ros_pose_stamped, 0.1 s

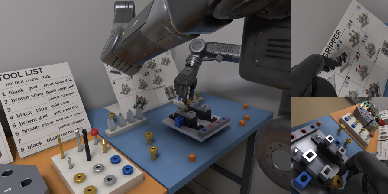R 461 -65 92, 0 0 -100, -37 93 0, 10, tips 16 29 124, 16 65 125, 7 44 72, -10 40 64, -21 39 58. L 660 83 252, 0 0 -100, -91 42 0, 96, tips 15 12 123, 21 -106 124, 4 -106 125, -13 -107 122, -28 -104 102. Base. Camera -187 456 425, 84 -42 -36, -46 -88 -4
right_pose: {position: {x: 0.4609, y: -0.0648, z: 0.0916}, orientation: {x: -0.191, y: 0.982, z: 0.001, w: 0.000}}
right_gripper: {position: 0.0104}
right_thumb: {thumb_x: 0.0157, thumb_y: 0.0288, thumb_z: 0.1241}
right_index: {index_x: 0.0156, index_y: 0.0647, index_z: 0.1249}
right_middle: {middle_x: 0.0066, middle_y: 0.0438, middle_z: 0.0720}
right_ring: {ring_x: -0.0097, ring_y: 0.0401, ring_z: 0.0639}
right_little: {little_x: -0.0212, little_y: 0.0395, little_z: 0.0577}
left_pose: {position: {x: 0.6601, y: 0.0830, z: 0.2517}, orientation: {x: -0.536, y: 0.844, z: 0.001, w: 0.001}}
left_gripper: {position: 0.0960}
left_thumb: {thumb_x: 0.0151, thumb_y: 0.0120, thumb_z: 0.1231}
left_index: {index_x: 0.0211, index_y: -0.1057, index_z: 0.1242}
left_middle: {middle_x: 0.0040, middle_y: -0.1063, middle_z: 0.1253}
left_ring: {ring_x: -0.0125, ring_y: -0.1069, ring_z: 0.1216}
left_little: {little_x: -0.0281, little_y: -0.1044, little_z: 0.1022}
base: {forward: 0.0000, left: 0.0000, turn_left: 0.000}

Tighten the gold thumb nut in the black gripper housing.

right_pose: {position: {x: 0.4602, y: -0.0646, z: 0.0920}, orientation: {x: -0.137, y: 0.991, z: 0.001, w: 0.000}}
right_gripper: {position: 0.0000}
right_thumb: {thumb_x: 0.0205, thumb_y: 0.0706, thumb_z: 0.1028}
right_index: {index_x: 0.0231, index_y: 0.0256, index_z: 0.1037}
right_middle: {middle_x: 0.0066, middle_y: 0.0438, middle_z: 0.0690}
right_ring: {ring_x: -0.0097, ring_y: 0.0401, ring_z: 0.0609}
right_little: {little_x: -0.0210, little_y: 0.0394, little_z: 0.0561}
left_pose: {position: {x: 0.6599, y: 0.0830, z: 0.2518}, orientation: {x: -0.536, y: 0.844, z: 0.001, w: 0.001}}
left_thumb: {thumb_x: 0.0150, thumb_y: 0.0119, thumb_z: 0.1231}
left_index: {index_x: 0.0211, index_y: -0.1056, index_z: 0.1242}
left_middle: {middle_x: 0.0040, middle_y: -0.1062, middle_z: 0.1253}
left_ring: {ring_x: -0.0126, ring_y: -0.1069, ring_z: 0.1215}
